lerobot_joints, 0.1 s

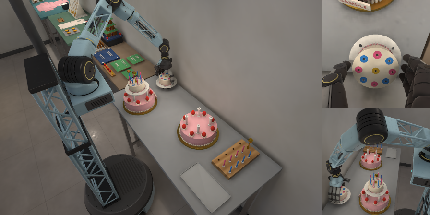R joints -49 66 -40 100 -114 -41 56, 686 227 82, 0 2 -100, -10 100 2, 144, tips 0 -85 177, 30 82 178, 0 82 179, -30 82 179. Torso joints 765. Camera 21 -992 1075, 32 65 -69, 86 -50 -8
{"j1.pos": -48.6, "j2.pos": 66.0, "j3.pos": -39.8, "j4.pos": 99.8, "j5.pos": -114.3, "j6.pos": -41.0, "j7.pos": 55.7, "grip.pos": 94, "thumb_x.pos": 0.0, "thumb_y.pos": -84.5, "thumb_z.pos": 176.5, "index_x.pos": 30.3, "index_y.pos": 81.6, "index_z.pos": 178.4, "middle_x.pos": 0.0, "middle_y.pos": 82.4, "middle_z.pos": 178.7, "ring_x.pos": -30.3, "ring_y.pos": 82.2, "ring_z.pos": 178.6, "t1.pos": 765.0}

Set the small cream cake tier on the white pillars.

{"j1.pos": -48.2, "j2.pos": 66.6, "j3.pos": -39.2, "j4.pos": 99.6, "j5.pos": -113.7, "j6.pos": -40.3, "j7.pos": 55.1, "grip.pos": 90, "thumb_x.pos": 0.0, "thumb_y.pos": -81.5, "thumb_z.pos": 176.0, "index_x.pos": 30.3, "index_y.pos": 78.2, "index_z.pos": 177.4, "middle_x.pos": 0.0, "middle_y.pos": 79.4, "middle_z.pos": 177.7, "ring_x.pos": -30.3, "ring_y.pos": 78.2, "ring_z.pos": 177.6, "t1.pos": 765.0}
